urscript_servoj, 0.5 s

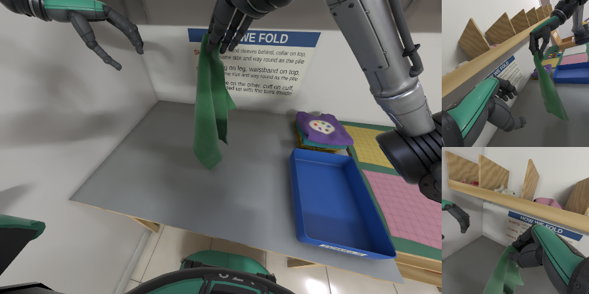R joints 82 17 -48 113 41 -87 73, 489 89 447, 25 51 -82, 94 8 33, 0, tips 16 39 125, 21 53 127, 3 49 125, -13 47 122, -27 48 110. L joints 61 64 -16 91 112 -85 -22, 491 302 414, 6 -40 -92, -62 70 -35, 50, tips 15 -14 125, 21 -80 125, 4 -79 125, -12 -80 122, -28 -82 109. Torso joints 265. Base. Head 9 43. Camera 126 13 536, 65 11 -75, 15 -99 -2
servoj([1.4326, 0.2929, -0.8396, 1.9647, 0.7084, -1.5251, 1.2782]) # right
rq_move(255) # right
set_thumb([0.016, 0.039, 0.125]) # right
set_index([0.021, 0.053, 0.127]) # right
set_middle([0.003, 0.049, 0.125]) # right
set_ring([-0.013, 0.047, 0.122]) # right
set_little([-0.027, 0.048, 0.110]) # right
servoj([1.0626, 1.1184, -0.2879, 1.5868, 1.9621, -1.4825, -0.3871]) # left
rq_move(121) # left
set_thumb([0.015, -0.014, 0.125]) # left
set_index([0.021, -0.080, 0.125]) # left
set_middle([0.004, -0.079, 0.125]) # left
set_ring([-0.012, -0.080, 0.122]) # left
set_little([-0.028, -0.082, 0.109]) # left
set_torso([0.265])
set_base([0.000, 0.000, 0.0000])
set_head([0.1514, 0.7510])

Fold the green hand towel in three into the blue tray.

servoj([1.5441, 0.2707, -0.8578, 1.9198, 0.7138, -1.5858, 1.1840]) # right
set_thumb([0.019, 0.073, 0.107]) # right
set_index([0.018, 0.031, 0.116]) # right
set_middle([0.005, 0.041, 0.120]) # right
set_ring([-0.013, 0.046, 0.122]) # right
servoj([0.9406, 1.1943, -0.2576, 1.5990, 2.0154, -1.4148, -0.1872]) # left
rq_move(122) # left
set_ring([-0.012, -0.079, 0.122]) # left
set_head([0.1490, 0.7503])
